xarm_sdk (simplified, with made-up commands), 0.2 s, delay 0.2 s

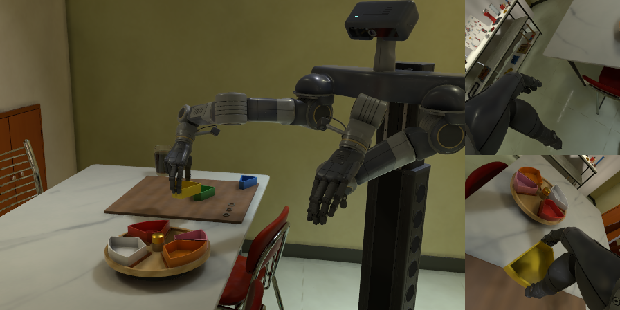R 384 -501 126, 0 0 -100, 88 48 0, 84, tips 15 -2 125, 24 97 126, 6 97 125, -10 42 56, -22 42 51. L 493 145 243, 0 0 -100, -100 -1 0, 96, tips 15 12 123, 21 -106 124, 4 -106 125, -12 -107 122, -28 -104 102. Base. Camera 1372 729 627, -68 -69 -25, -71 70 1
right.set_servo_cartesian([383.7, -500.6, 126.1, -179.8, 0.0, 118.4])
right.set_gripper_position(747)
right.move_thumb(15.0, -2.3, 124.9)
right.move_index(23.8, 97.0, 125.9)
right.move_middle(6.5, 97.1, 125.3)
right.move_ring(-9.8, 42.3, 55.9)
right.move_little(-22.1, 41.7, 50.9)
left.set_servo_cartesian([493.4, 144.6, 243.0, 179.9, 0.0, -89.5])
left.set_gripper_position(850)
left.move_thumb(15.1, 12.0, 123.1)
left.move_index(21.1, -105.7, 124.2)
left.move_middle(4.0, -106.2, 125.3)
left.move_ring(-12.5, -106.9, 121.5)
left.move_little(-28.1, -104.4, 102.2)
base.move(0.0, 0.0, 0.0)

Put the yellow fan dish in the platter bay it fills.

right.set_servo_cartesian([449.7, -424.7, 127.9, -180.0, -0.2, 111.7])
right.set_gripper_position(618)
right.move_thumb(15.8, 12.1, 126.3)
right.move_index(23.2, 89.8, 127.2)
right.move_middle(5.7, 90.1, 125.3)
right.move_ring(-9.9, 41.8, 56.4)
right.move_little(-21.6, 41.3, 51.2)
left.set_servo_cartesian([493.2, 144.0, 243.2, 179.9, 0.1, -89.5])
base.move(0.1, 0.0, 0.0)
